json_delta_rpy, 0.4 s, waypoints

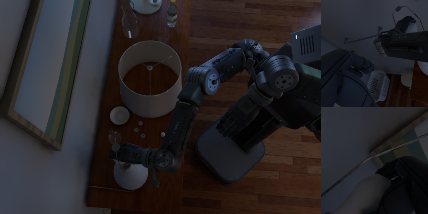R 712 -217 528, 16 -46 -88, 62 -65 45, 57, tips 12 7 104, 18 76 105, 3 76 105, -11 70 102, -22 67 94. L 409 -43 761, 0 0 -100, -100 0 0, 81, tips 13 10 103, 18 -89 104, 3 -89 105, -11 -90 102, -24 -88 86. Camera 743 23 1554, -24 -27 -93, -76 65 1

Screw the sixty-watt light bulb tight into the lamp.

{"right": {"position": {"x": 1.0, "y": 0.2, "z": 0.1}, "rotation": {"roll": -0.2, "pitch": -0.3, "yaw": -0.9}, "grip": 0.78, "thumb": {"thumb_x": 0.5, "thumb_y": -2.7, "thumb_z": -0.1}, "index": {"index_x": 0.0, "index_y": 2.4, "index_z": -0.2}, "middle": {"middle_x": 0.0, "middle_y": 2.5, "middle_z": -0.1}, "ring": {"ring_x": -0.1, "ring_y": 3.9, "ring_z": 0.0}, "little": {"little_x": -0.3, "little_y": 5.1, "little_z": -1.4}}, "left": {"position": {"x": 0.5, "y": -1.8, "z": -0.1}}}
